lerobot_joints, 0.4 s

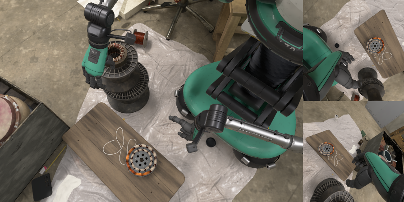R joints -24 63 35 123 65 -58 0, 441 -399 534, -20 -6 -98, 94 26 -20, 60, tips 15 10 124, 21 84 125, 4 84 125, -13 85 122, -28 87 109. L joints 40 15 -64 105 23 -79 160, 382 -120 420, 7 -81 -58, 5 -58 82, 72, tips 15 -3 124, 21 -90 126, 3 -90 126, -13 -91 122, -28 -92 108. Torso joints 21. Camera 630 -3 1181, -31 -30 -90, -67 74 -2
{"right_j1.pos": -23.8, "right_j2.pos": 62.6, "right_j3.pos": 35.4, "right_j4.pos": 123.1, "right_j5.pos": 65.0, "right_j6.pos": -57.6, "right_j7.pos": -0.2, "right_grip.pos": 62, "right_thumb_x.pos": 14.9, "right_thumb_y.pos": 9.6, "right_thumb_z.pos": 124.2, "right_index_x.pos": 21.1, "right_index_y.pos": 84.1, "right_index_z.pos": 124.9, "right_middle_x.pos": 3.7, "right_middle_y.pos": 84.0, "right_middle_z.pos": 124.6, "right_ring_x.pos": -12.7, "right_ring_y.pos": 85.0, "right_ring_z.pos": 121.9, "right_little_x.pos": -27.9, "right_little_y.pos": 86.5, "right_little_z.pos": 109.2, "left_j1.pos": 39.9, "left_j2.pos": 15.3, "left_j3.pos": -63.8, "left_j4.pos": 105.2, "left_j5.pos": 22.6, "left_j6.pos": -79.4, "left_j7.pos": 160.1, "left_grip.pos": 75, "left_thumb_x.pos": 15.1, "left_thumb_y.pos": -3.2, "left_thumb_z.pos": 124.0, "left_index_x.pos": 21.1, "left_index_y.pos": -90.3, "left_index_z.pos": 125.6, "left_middle_x.pos": 3.5, "left_middle_y.pos": -90.0, "left_middle_z.pos": 125.5, "left_ring_x.pos": -12.8, "left_ring_y.pos": -90.8, "left_ring_z.pos": 121.5, "left_little_x.pos": -27.6, "left_little_y.pos": -92.4, "left_little_z.pos": 108.1, "t1.pos": 21.3}

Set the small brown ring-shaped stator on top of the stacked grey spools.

{"done": true}
